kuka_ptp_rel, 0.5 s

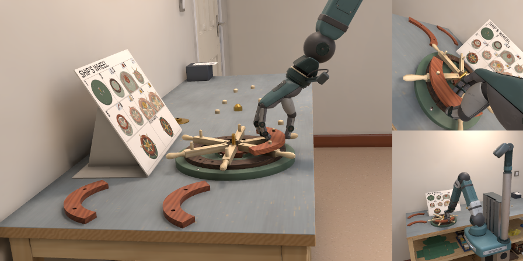R joints 79 24 126 -7 2, 175 -484 60, 2 1 -100, 17 -99 0, 32, tips 14 20 125, 24 67 125, 6 67 125. Torso joints 597. Base. Camera 1461 -392 417, -94 -22 -25, -21 98 -7

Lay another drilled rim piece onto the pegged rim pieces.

PTP_REL {A1 -0.06, A2 -0.12, A3 -0.13, A4 0.26, A5 0.05}
GRIP(46.6)
SET_thumb({thumb_x -0.1, thumb_y -4.0, thumb_z 0.1})
SET_index({index_x 0.1, index_y 9.4, index_z 0.1})
SET_middle({middle_x 0.1, middle_y 9.4, middle_z 0.1})
